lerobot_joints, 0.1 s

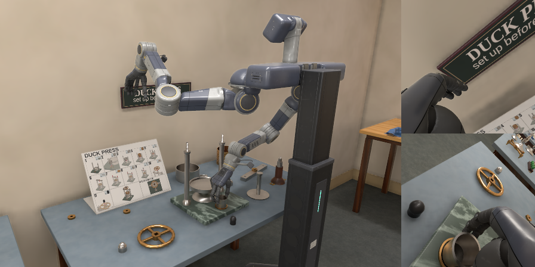R joints -15 35 -88 81 32 -47 4, 173 223 66, 1 0 -100, -10 100 0, 48, tips 16 15 125, 24 79 126, 6 78 125, -10 43 56, -22 42 51. L joints 62 94 -55 72 77 -88 6, 561 415 508, 0 0 -100, -100 1 0, 96, tips 15 12 123, 21 -106 124, 4 -106 125, -13 -107 122, -28 -104 102. Torso joints 656. Base. Camera -728 1088 740, 74 -61 -28, -63 -78 2
{"right_j1.pos": -14.8, "right_j2.pos": 34.9, "right_j3.pos": -88.5, "right_j4.pos": 81.4, "right_j5.pos": 31.6, "right_j6.pos": -46.6, "right_j7.pos": 4.3, "right_grip.pos": 50, "right_thumb_x.pos": 15.5, "right_thumb_y.pos": 14.9, "right_thumb_z.pos": 124.5, "right_index_x.pos": 24.3, "right_index_y.pos": 78.6, "right_index_z.pos": 125.5, "right_middle_x.pos": 6.2, "right_middle_y.pos": 77.8, "right_middle_z.pos": 125.5, "right_ring_x.pos": -9.7, "right_ring_y.pos": 42.8, "right_ring_z.pos": 55.5, "right_little_x.pos": -21.9, "right_little_y.pos": 41.9, "right_little_z.pos": 50.9, "left_j1.pos": 62.2, "left_j2.pos": 93.6, "left_j3.pos": -54.6, "left_j4.pos": 71.9, "left_j5.pos": 76.8, "left_j6.pos": -87.9, "left_j7.pos": 6.5, "left_grip.pos": 100, "left_thumb_x.pos": 15.0, "left_thumb_y.pos": 12.0, "left_thumb_z.pos": 123.1, "left_index_x.pos": 21.1, "left_index_y.pos": -105.7, "left_index_z.pos": 124.2, "left_middle_x.pos": 4.0, "left_middle_y.pos": -106.2, "left_middle_z.pos": 125.3, "left_ring_x.pos": -12.5, "left_ring_y.pos": -106.9, "left_ring_z.pos": 121.5, "left_little_x.pos": -28.1, "left_little_y.pos": -104.4, "left_little_z.pos": 102.2, "t1.pos": 655.8, "forward.pos": 0.0, "left.pos": 0.0, "turn_left.pos": 0.0}

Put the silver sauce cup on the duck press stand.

{"right_j1.pos": -14.6, "right_j2.pos": 35.1, "right_j3.pos": -88.4, "right_j4.pos": 82.1, "right_j5.pos": 31.7, "right_j6.pos": -47.2, "right_j7.pos": 4.3, "right_grip.pos": 59, "right_thumb_x.pos": 15.5, "right_thumb_y.pos": 8.9, "right_thumb_z.pos": 124.5, "right_index_x.pos": 24.3, "right_index_y.pos": 84.6, "right_index_z.pos": 125.5, "right_middle_x.pos": 6.1, "right_middle_y.pos": 83.8, "right_middle_z.pos": 125.5, "right_ring_x.pos": -9.8, "right_ring_y.pos": 41.9, "right_ring_z.pos": 57.3, "right_little_x.pos": -21.3, "right_little_y.pos": 41.0, "right_little_z.pos": 51.8, "left_j1.pos": 62.2, "left_j2.pos": 93.7, "left_j3.pos": -54.6, "left_j4.pos": 71.9, "left_j5.pos": 76.8, "left_j6.pos": -87.9, "left_j7.pos": 6.4, "left_grip.pos": 100, "left_thumb_x.pos": 15.0, "left_thumb_y.pos": 12.0, "left_thumb_z.pos": 123.1, "left_index_x.pos": 21.1, "left_index_y.pos": -105.7, "left_index_z.pos": 124.2, "left_middle_x.pos": 4.0, "left_middle_y.pos": -106.2, "left_middle_z.pos": 125.3, "left_ring_x.pos": -12.5, "left_ring_y.pos": -106.9, "left_ring_z.pos": 121.5, "left_little_x.pos": -28.2, "left_little_y.pos": -104.4, "left_little_z.pos": 102.2, "t1.pos": 655.8, "forward.pos": 0.0, "left.pos": 0.0, "turn_left.pos": 0.0}
